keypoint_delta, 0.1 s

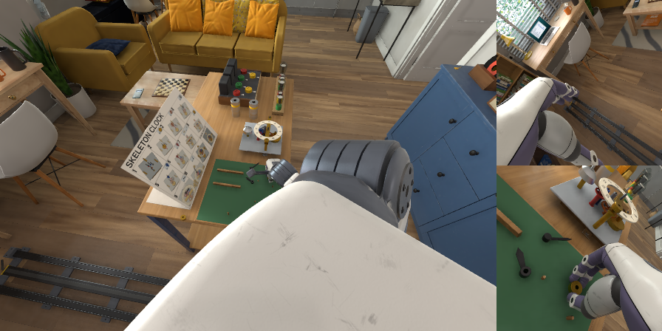R 94 711 437, 0 100 0, -2 0 100, 13, tips 15 33 124, 24 60 126, 6 60 126, -10 40 62, -21 40 55. L -477 245 113, 0 100 0, 78 0 -62, 96, tips 15 12 123, 21 -106 124, 4 -106 125, -13 -107 122, -28 -104 102. Base. Head -52 55. Camera 737, 0 82 57, 100 0 0

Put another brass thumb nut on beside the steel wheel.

R500493500500499513500499487t501511497i499494498m499494498r500500498l500500498 L500500500 B500500500
